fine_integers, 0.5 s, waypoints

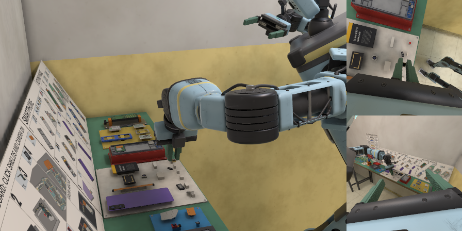R 322 -291 362, 54 84 -7, 79 -48 37, 110. L 513 218 52, 21 -37 -90, -86 -50 1, 11. Base. Camera 195 1258 501, 28 -92 -29, -96 -28 -4
32170,-29084,36157,-15746,-12926,-18099,11000,51346,21809,5246,24849,-14253,5489,1051,0,0,0

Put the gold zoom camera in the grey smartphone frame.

32242,-29113,36137,-15749,-12921,-18094,11000,64282,17907,6732,24843,-14261,5455,942,3,25,2
